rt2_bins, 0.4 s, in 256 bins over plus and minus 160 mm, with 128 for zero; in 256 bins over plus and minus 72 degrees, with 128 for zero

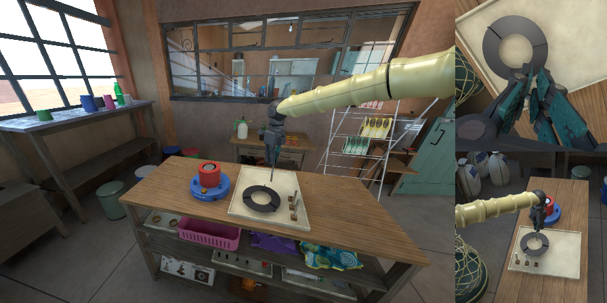R 752 -308 1076, 0 -1 -100, 46 -89 1, 9. Camera 142 -13 1435, 89 -12 -44, -13 -99 0

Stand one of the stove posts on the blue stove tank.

0 149 200 145 128 128 128 254
